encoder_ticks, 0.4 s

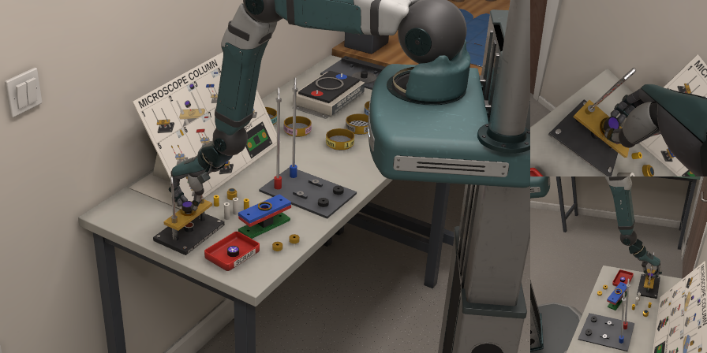R joints 28 85 84 -28 0, 562 -249 88, 2 -1 -100, 88 -47 2, 21, tips 16 28 124, 24 65 125, 7 64 125. Torso joints 922. Base. Camera 172 1423 1220, 10 -84 -53, -99 -12 0
2366,3019,3007,1731,2046,21,16,28,124,24,65,125,7,64,125,922,0,0,2048

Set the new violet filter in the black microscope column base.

2368,3034,2998,1717,2070,6,17,38,122,23,59,124,6,60,123,922,0,0,2048
